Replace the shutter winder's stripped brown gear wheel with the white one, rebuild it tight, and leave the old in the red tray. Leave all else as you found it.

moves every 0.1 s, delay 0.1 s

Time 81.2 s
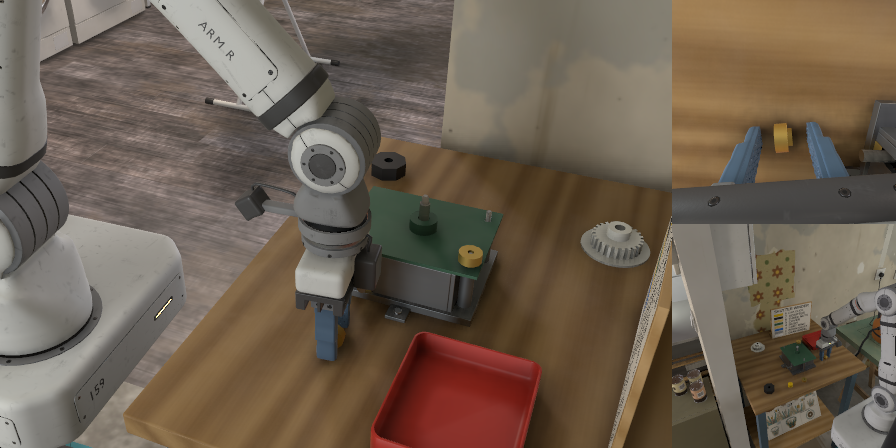C534 R500638396500600500526500597042e433519417

R499488500500526500500
R500490500500542500500
R500491499500550500500
R500492500500552500500
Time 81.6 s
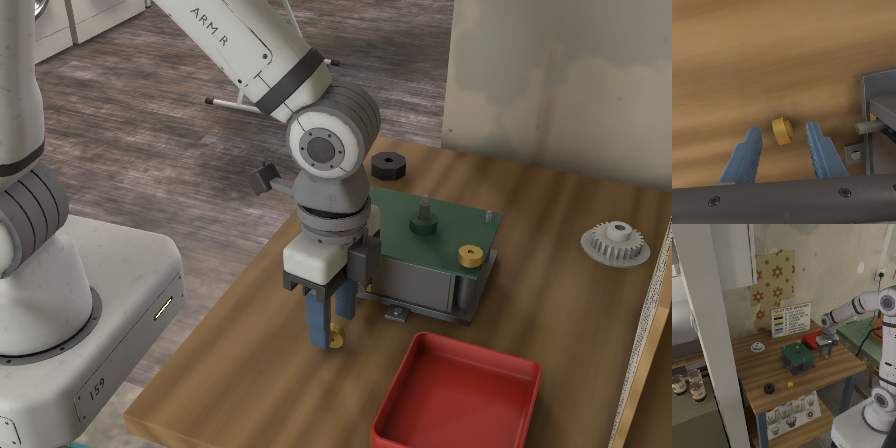C534 R500634396500600500558500582042e430519417

R500492500500552500500
R500491500500552500500
R500491500500551500500
R500492500500548500500
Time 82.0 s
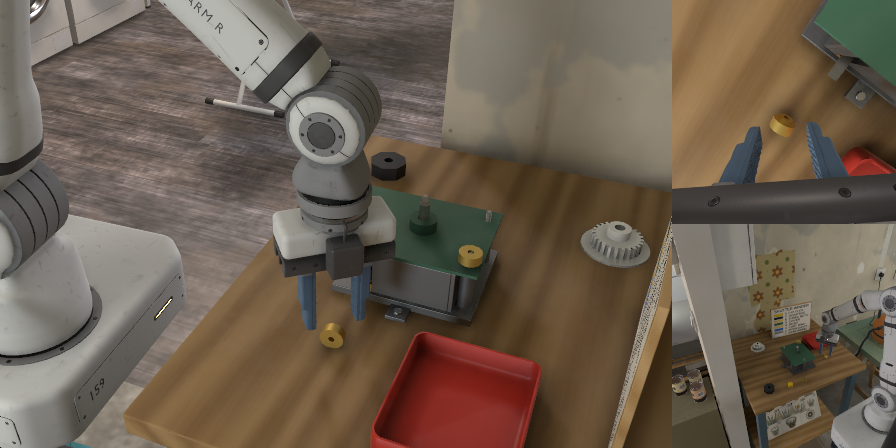C534 R500630396500600500598500520042e428518418

R500495500500531500500
R500498500500512500500
hold
hold
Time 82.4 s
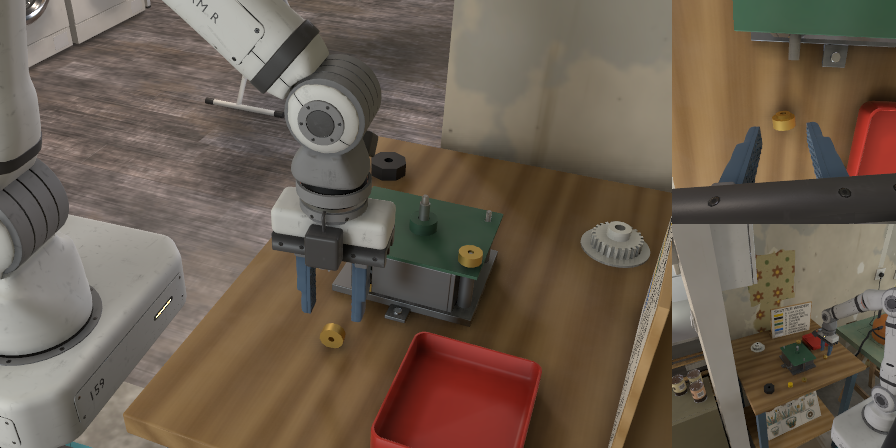C534 R500628396500600500597500474042e426518418

R499500498507500499500
R499501497514500497500
R499501496517500495500
R499501497517500495500
